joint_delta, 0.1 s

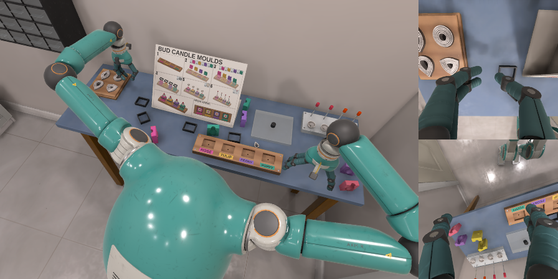R joints 130 103 -68 133 124 -100 -27, 332 -280 211, 0 0 -100, 0 100 0, 126, tips 0 -75 146, 12 74 147, -12 74 147. L joints 79 115 -59 84 -69 85 -82, 419 602 117, 1 0 -100, 25 -97 0, 23, tips 0 20 146, 12 -19 147, -12 -20 147. Torso joints 367. Base. Camera -142 -178 929, 48 28 -83, 53 -84 3

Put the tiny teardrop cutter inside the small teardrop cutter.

L497530527647509477623501t500500500i500499500m500500500 B500500500
